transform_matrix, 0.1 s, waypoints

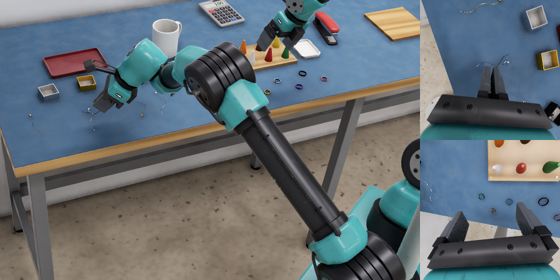R 570 -395 136, 34 14 -93, -32 -91 -26, 94. L 811 70 63, 48 33 -81, 57 -82 0, 4. Camera -116 1078 1162, 38 -65 -66, -81 -57 9
right matrix: 0.881 -0.324 0.343 0.570 -0.391 -0.909 0.143 -0.395 0.266 -0.261 -0.928 0.136; gripper: 0.094
left matrix: 0.668 0.569 0.479 0.811 0.465 -0.822 0.328 0.070 0.581 0.004 -0.814 0.063; gripper: 0.004

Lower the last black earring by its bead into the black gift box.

left matrix: 0.673 0.566 0.477 0.813 0.460 -0.825 0.330 0.071 0.580 -0.002 -0.815 0.075; gripper: 0.000
